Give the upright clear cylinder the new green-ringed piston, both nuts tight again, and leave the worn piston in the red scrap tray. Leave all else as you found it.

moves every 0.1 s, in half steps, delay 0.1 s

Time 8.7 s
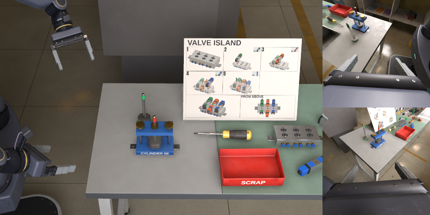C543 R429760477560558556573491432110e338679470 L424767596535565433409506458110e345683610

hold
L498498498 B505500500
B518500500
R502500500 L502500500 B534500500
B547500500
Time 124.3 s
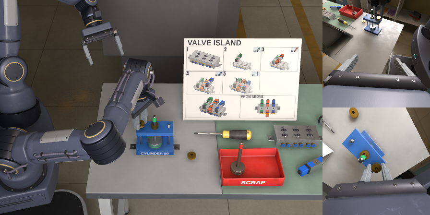C543 R483783533500600500425500434029e463721458 L451767603535565433409506458110e372683617

R498502500500618500500
R498502500500620500500e486470508
R498502500500622500500
R500502500500620500500e484472510
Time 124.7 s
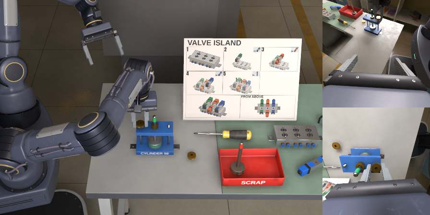C543 R483783533500600500400500501029e461716459 L451767603535565433409506459110e372683617

R500502500500618500500
R500502500500616498500e484474512
R500502500500618498500
R500502500500620500500
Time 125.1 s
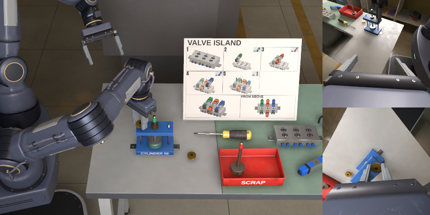C543 R483783533500600500435500576029e457709461 L451767603535565433409506458110e372683617

R500502500500618500500e484474514
R500502500500620498500
R500502500500620498500e484478516
R500502500500618500500
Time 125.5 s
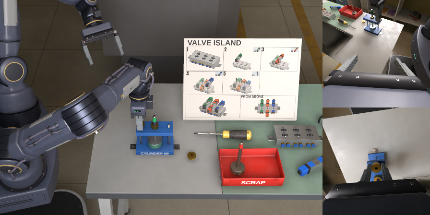C543 R483783533500600500514500599029e453703464 L451767603535565433409506459110e372683617

R500502500500616500500
R500502500500616498500e484478518
R500502500500618498500
R500504500500612500510
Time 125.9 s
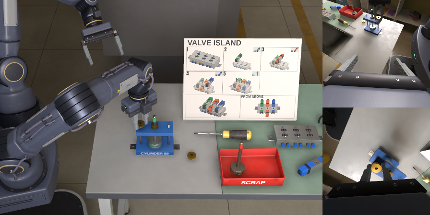C543 R483783533500600500589500546029e449697469 L451767603535565433409506459110e372683617

R500504500500570500508
R500502500500528498500
hold
R498500498
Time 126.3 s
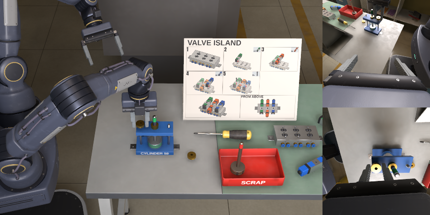C543 R484784533500600500600500506039e447696470 L451767603535565433409506458110e372683617

hold
hold
hold
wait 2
R498498498500452500500e512512488
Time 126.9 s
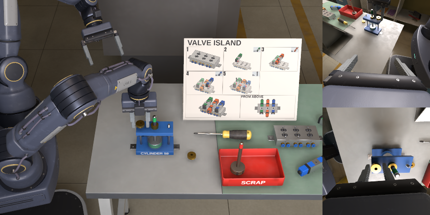C543 R484784533500600500600500506037e447696470 L451767603535565433409506458110e372683617

R498498498500406500500
R498500498500386500500
R498500500500382500500e520526482
R498498500500382500500
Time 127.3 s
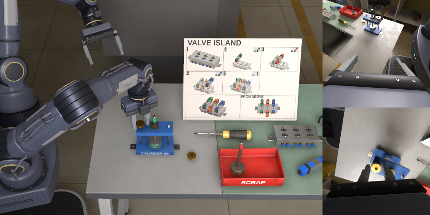C543 R483784533500600500583500555037e449698468 L451767603535565433409506458110e372683617

R500498498500382500500
R498498498500380500500e522528484
R498500500500380500500
R498500500498382500500
